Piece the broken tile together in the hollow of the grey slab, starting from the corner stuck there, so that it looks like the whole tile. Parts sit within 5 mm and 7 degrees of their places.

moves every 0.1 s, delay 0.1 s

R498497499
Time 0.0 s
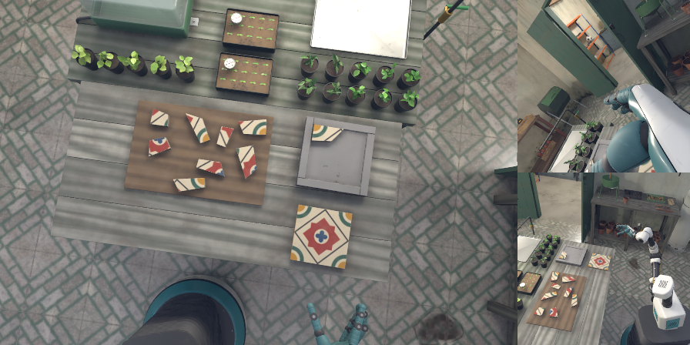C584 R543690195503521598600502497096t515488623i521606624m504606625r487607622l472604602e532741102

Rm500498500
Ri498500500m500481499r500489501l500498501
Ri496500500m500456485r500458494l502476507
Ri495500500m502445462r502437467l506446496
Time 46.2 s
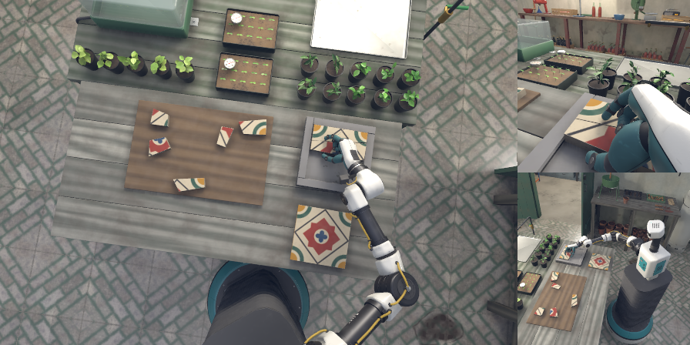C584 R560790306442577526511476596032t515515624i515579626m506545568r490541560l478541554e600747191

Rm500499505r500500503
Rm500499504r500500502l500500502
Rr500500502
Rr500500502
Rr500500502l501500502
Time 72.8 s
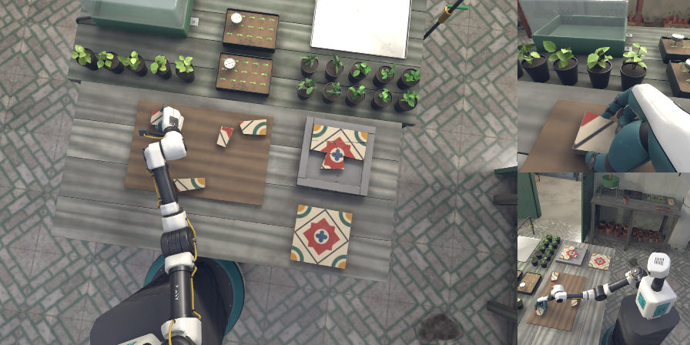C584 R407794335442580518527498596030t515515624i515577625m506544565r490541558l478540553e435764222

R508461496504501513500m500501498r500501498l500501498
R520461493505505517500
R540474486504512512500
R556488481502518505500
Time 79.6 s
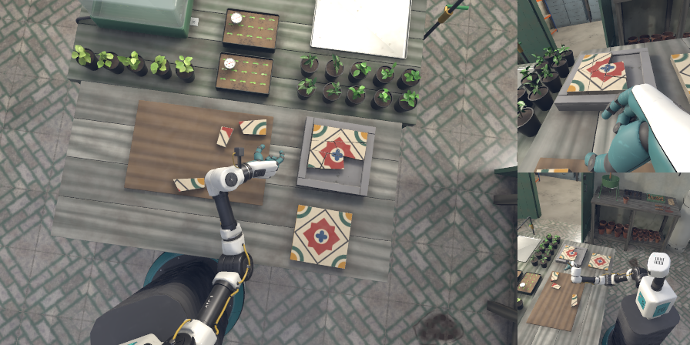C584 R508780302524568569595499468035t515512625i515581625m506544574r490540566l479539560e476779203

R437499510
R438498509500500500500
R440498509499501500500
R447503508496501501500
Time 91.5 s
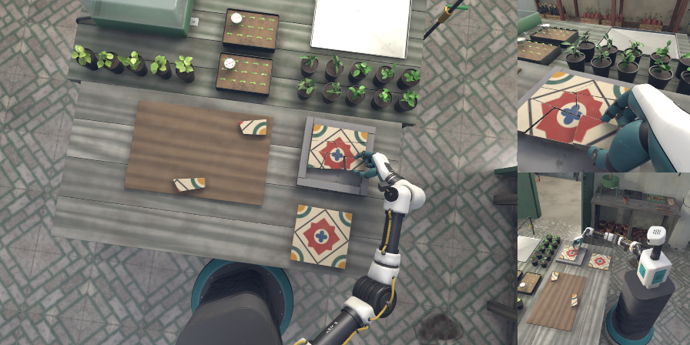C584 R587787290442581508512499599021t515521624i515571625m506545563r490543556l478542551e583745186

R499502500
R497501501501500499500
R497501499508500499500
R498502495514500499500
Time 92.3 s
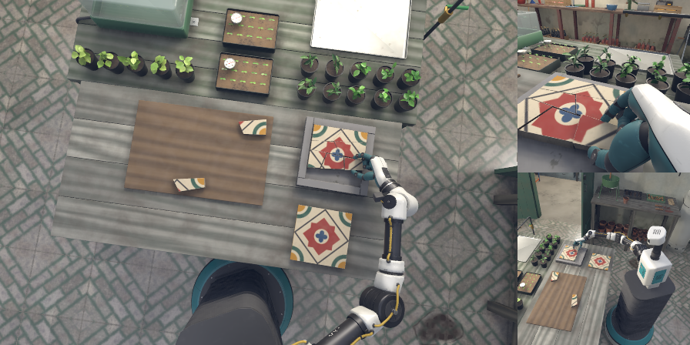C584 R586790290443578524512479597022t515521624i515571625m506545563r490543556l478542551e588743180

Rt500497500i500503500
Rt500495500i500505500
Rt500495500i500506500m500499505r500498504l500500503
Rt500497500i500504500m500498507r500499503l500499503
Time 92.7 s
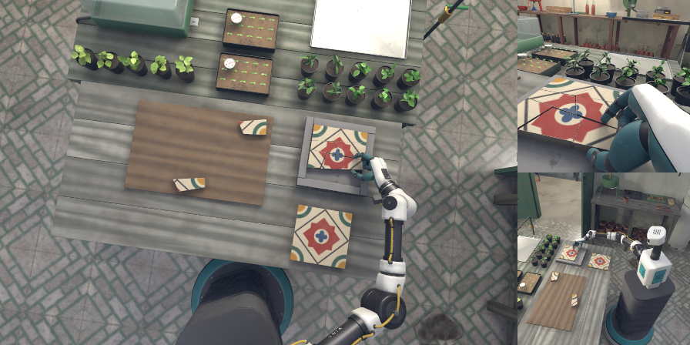C584 R586790291443578526512477596028t515517624i515576625m506545563r490543556l478542551e588742179

Rm500499508r500498507l501498506
Rm500500506r500500504l500499503
Rm500501504r500500504l500500503
Rr500500502l500500502
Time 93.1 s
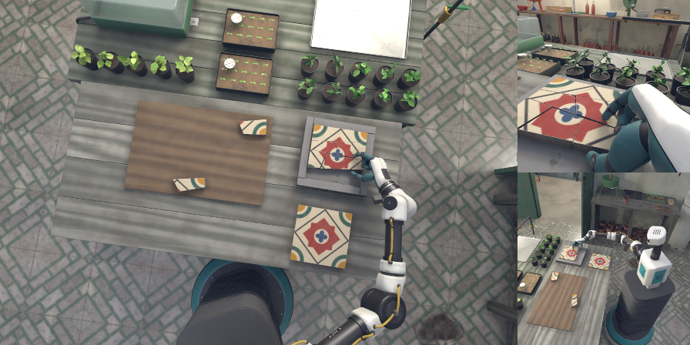C584 R586790290443578526512477597031t514515624i515578625m506543572r490541563l478540556e588742179

Rm500500501r500500502
Rm500500501
Rr500499501l500500501
R499493498499500501500r500499501
R499485498497500503500r500499501
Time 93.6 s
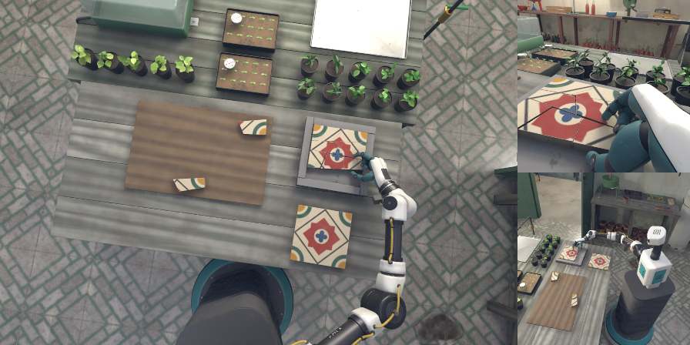C584 R586790290442578525512477597031t514515624i515578625m506544574r490540565l478540559e588742179

R498478500493499506500l501499501
R495478502488499511500
R490481505485499514500t500495500i500505500
R472487511489499511500t500489500i500511500
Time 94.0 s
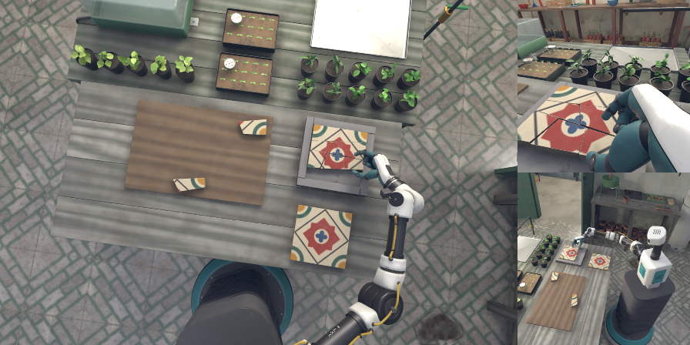C584 R585783291434573516513490599031t514515624i515578625m506544574r490540566l479539560e586742183

R452491518494498506500
R440495522498499502500t501494500
R439496524500499501500
R438497524
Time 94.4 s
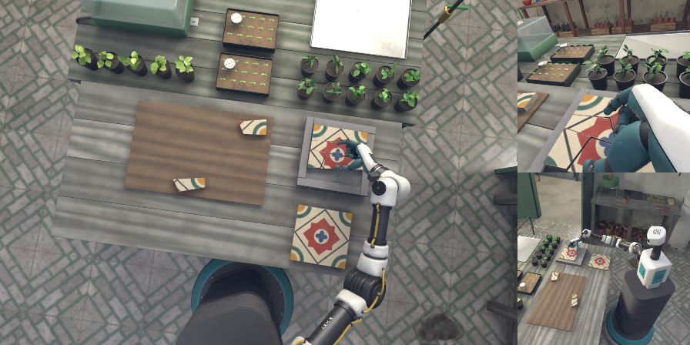C584 R563780300427568509511500599047t515504624i515589625m506544574r490540566l479539560e574752194

R439497524
R440497524501499500500
R440497524501499501500
R440498523
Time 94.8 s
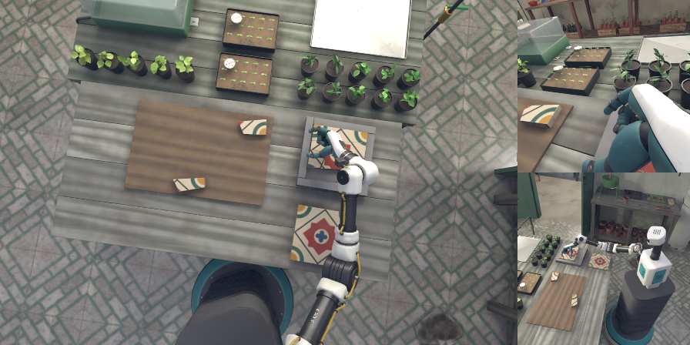C584 R539780311427567508510499600047t515504624i515589625m506544574r490540566l479539560e558759204

R439498523
R439498523501499500500
R440498523501499499500
R449503520500499495500
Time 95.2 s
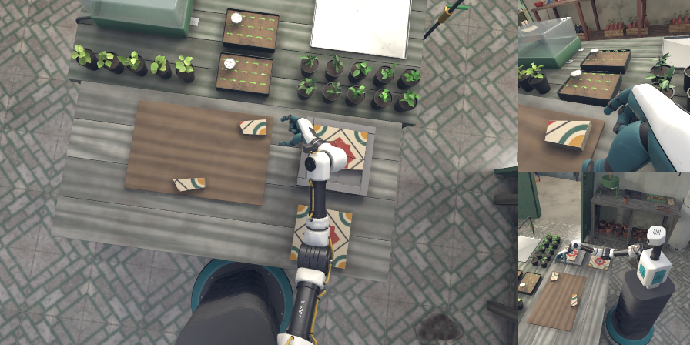C584 R518780320426567507509499600047t515504624i515589625m506544574r490540566l479539560e543760211

R459508515500500489500
R475511508500500486500
R489511502500501487500
R498506499500501492500
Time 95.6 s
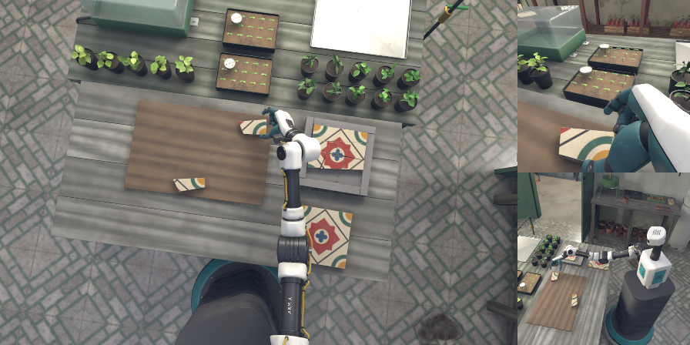C584 R504785326438578507508498600047t515504624i515589625m506544574r490540566l479539560e524755218

hold
R500498498500500499500
hold
hold
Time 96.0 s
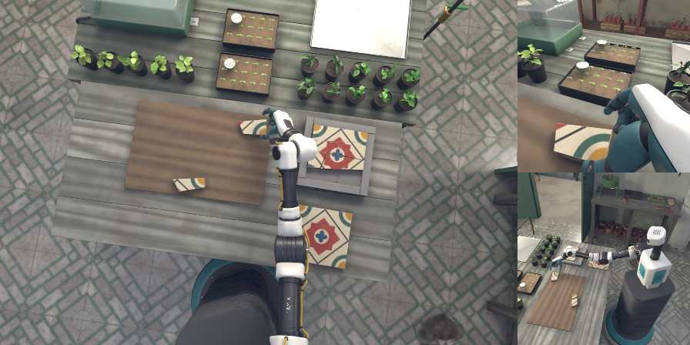C584 R504786326440580507508498600047t515504624i515589625m506544574r490540566l479539560e523755218

R491504498
R483511498
R478517498499499500500
R481518499
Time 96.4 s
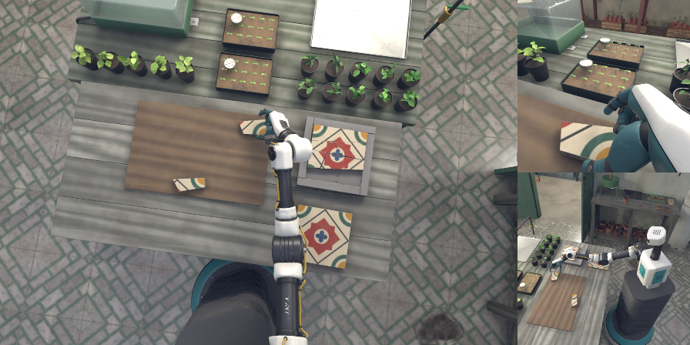C584 R500789326440580506508498600047t515504624i515589625m506544574r490540566l479539560e521756218

R489515499
R495513498
R500507498
hold
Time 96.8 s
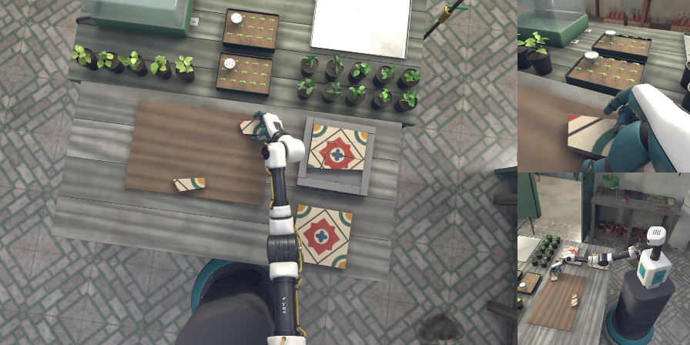C584 R496796327440580505507499600047t515504624i515589625m506544574r490540566l479539560e518755219

R500498498
Rt500507500i500494500
hold
Rt500506500i500494500
Rt500505500i500495500
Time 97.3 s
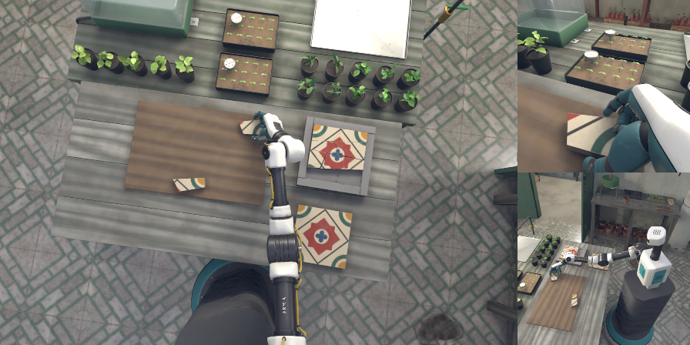C584 R496796327440580505508499600039t515510624i515584625m506544574r490540566l479539560e518755219

Ri500495500
Rt500504500i500495500
Rt500499500i500499500
Rt500506500i501494500m500500499r500500499l500500499
Rt501513499i502487499m500500497r500500497l500500497
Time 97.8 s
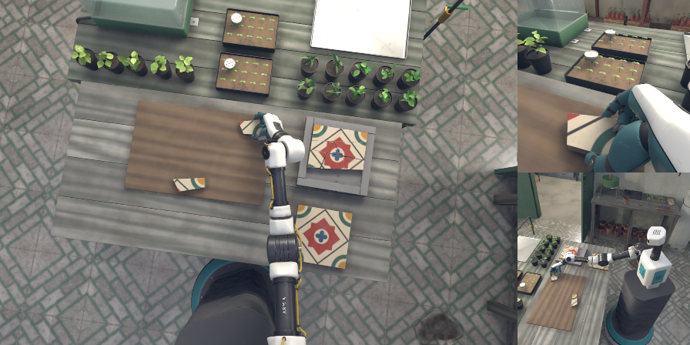C584 R496796327440580505508499600033t515514624i515579625m506544574r490540565l479539559e518755219

Rt501519498i502481497
Rm500500497r500500497l501500497
Rt501520497i501480496m500500497r500500497l501501497
Ri502480496m500500497r500500497
Rm500500497r500500497l500500498
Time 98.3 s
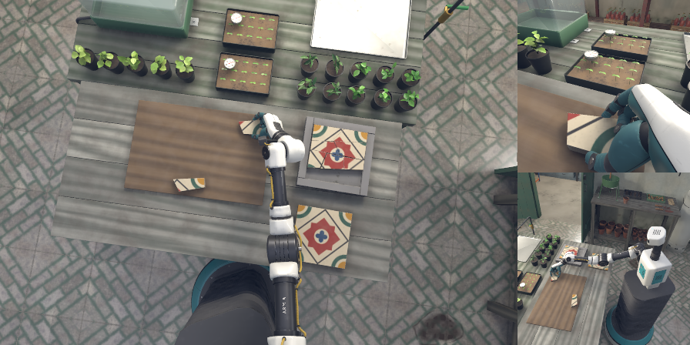C584 R496796327440580505507499600031t515515624i515578625m506544570r490540562l479539556e518754219

Rm500500497r500500497l500500498
hold
R499492498m500500497r499501498l500501498
R499483498501500501500
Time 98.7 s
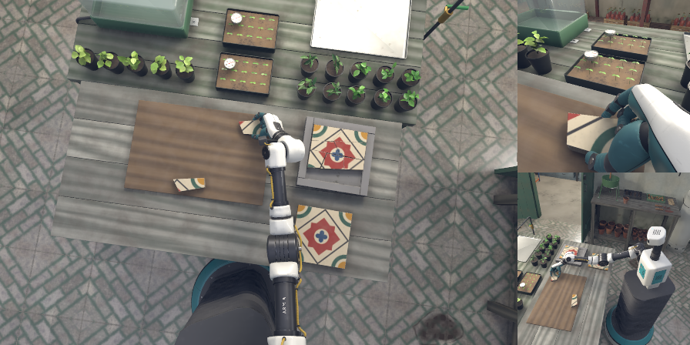C584 R496796327440580505508499600031t515515625i515578625m507544566r491540558l479540553e518754219

R501471498501500505500
R504462496501500513500t502520497m500501498r500501499l500501499
R515463491501501515500
R531475482501501512500
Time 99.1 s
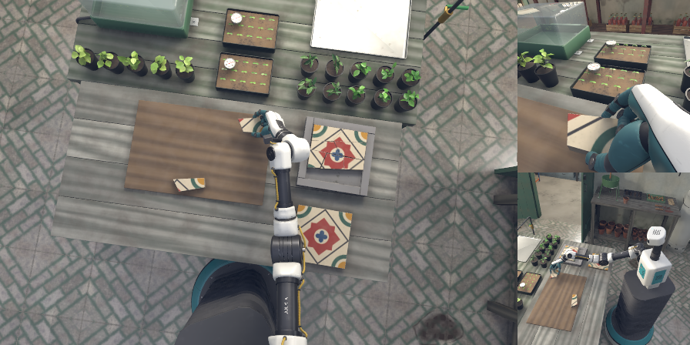C584 R498783326430571507508499600032t515515625i515578625m507545563r490541557l478541551e524757217

R545486474501501507500r500502499
R551492470500501503500
R553496468500502500500
R552497468
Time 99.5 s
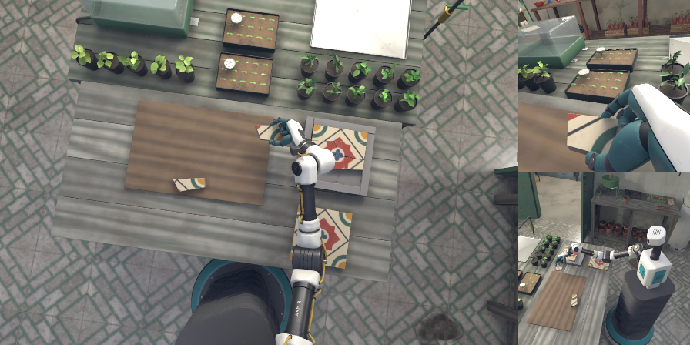C584 R517780315427567509511499599032t515514625i515578625m507545563r490543556l478541551e544765206

R549498470500501500500
R545497474500501500500
R536498479
R525497485500501500500
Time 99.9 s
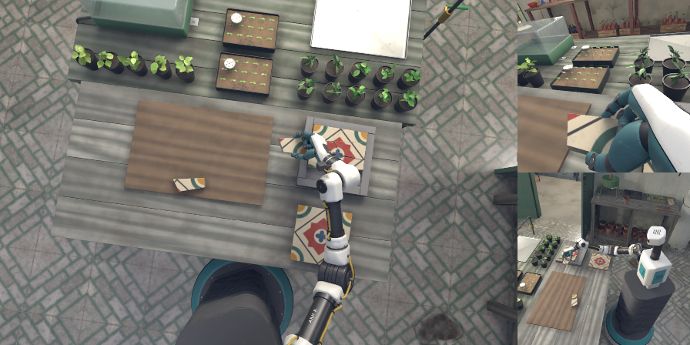C584 R535780304427568510513499599032t515514625i515578625m507545563r490543556l478541551e564764195

R514497490t503520497
hold
hold
hold
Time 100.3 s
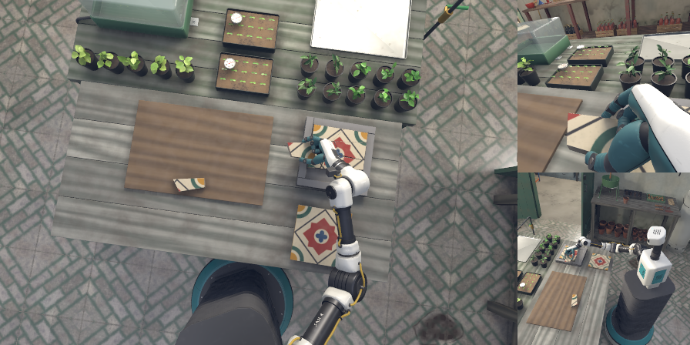C584 R539780302427568511513499599032t515514625i515577625m507545563r490543556l478541551e568762192

hold
hold
hold
R500498499
hold
R500498499
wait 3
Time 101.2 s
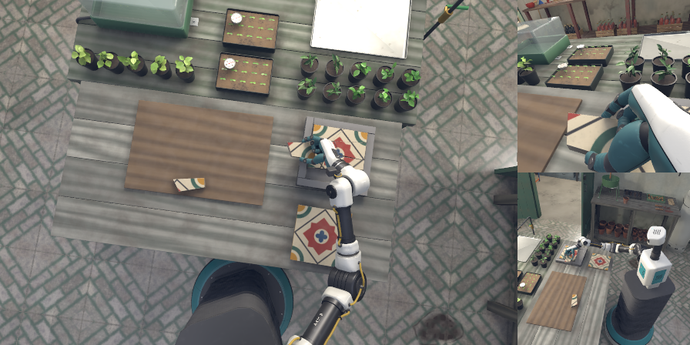C584 R539780302427568511513499599032t516514625i515577625m507545563r490543556l478541551e568762192

R499498498
Re497496501
Re495494501
Re493491501
R500500498e493491501
Re492489501
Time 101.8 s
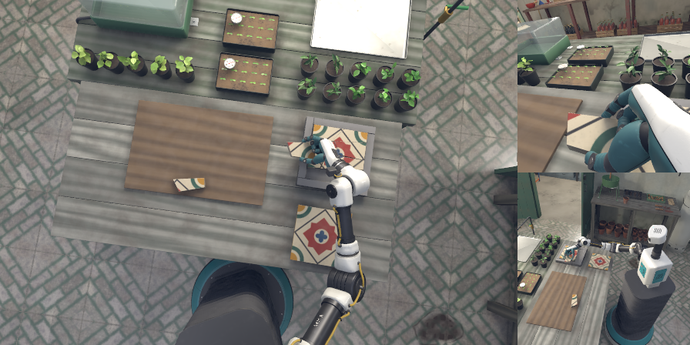C584 R539780302427568511513499599032t516514625i515577625m507545563r490543556l478541551e566759192

Re491487501
Re490485502
R499498498500500499500e490483502
Re489482502
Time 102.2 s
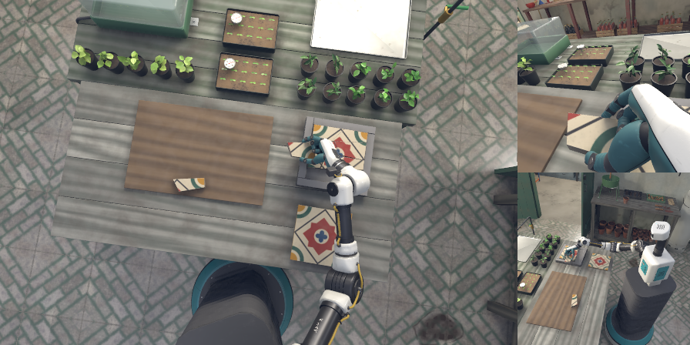C584 R539780302427568511513499599032t516514625i515578625m507545563r490543556l478541551e563753192

Re489480503
Re489479504
Re489479504
Re489478505
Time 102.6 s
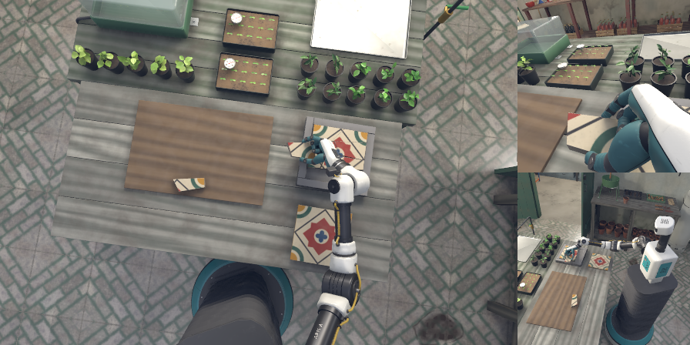C584 R539781302427568510513499599032t516514625i515577625m507545563r490543556l478541551e560747192

Re489476506
Re489475507
Re490475508
R499497498e490476509
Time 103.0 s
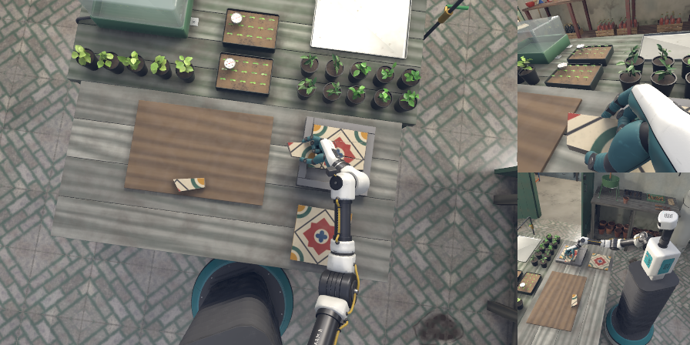C584 R539781302427568510513499599032t516514625i515577625m507545563r490543556l478541551e555739194

Re491477509
Re492478509
Re493480509
Re494483509
